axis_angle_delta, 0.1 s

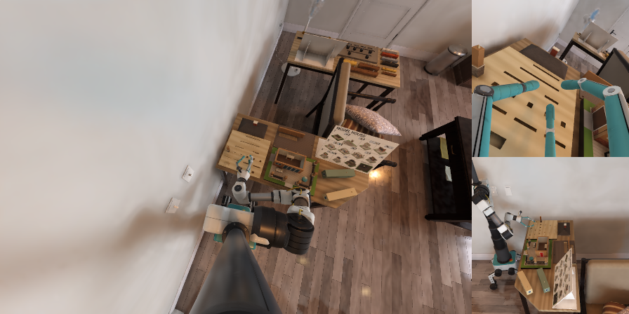R 448 2 131, 93 -5 -38, -6 -100 0, 43, tips 0 -28 199, 24 14 199, -25 14 200. Base. Camera 29 4 1213, 35 7 -93, 20 -98 0

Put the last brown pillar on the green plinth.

position: 2.2 7.4 -0.9; rotation: 0.04 0.06 1.00 1.0; gripper: 4.3; thumb: 0.0 0.0 0.0; index: 0.0 0.0 0.0; middle: 0.1 0.0 -0.1
base: 0.0 0.0 0.0
